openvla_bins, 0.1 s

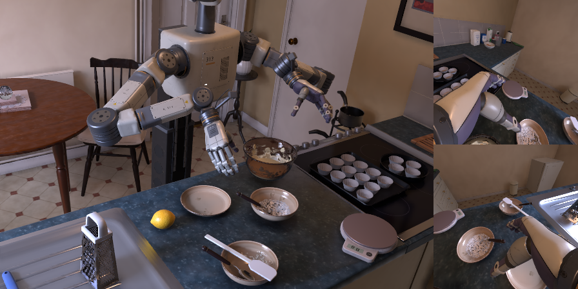R 60 48 1505, 52 74 43, -6 53 -84, 96, tips 15 -12 123, 21 106 124, 4 106 125, -13 107 122, -28 104 102. L 319 -100 1577, -14 91 -39, -99 -12 10, 96, tips 15 12 123, 21 -106 124, 4 -106 125, -13 -107 122, -28 -104 102. Base. Camera 950, 8 -87 -48

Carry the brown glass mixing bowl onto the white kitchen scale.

135 125 129 134 140 121 255 128 128 128 128 128 128 128 128 128 128 128 128 128 128 128 128 128 128 128 128 128 255 128 128 128 128 128 128 128 128 128 128 128 128 128 128 128 128 128 128
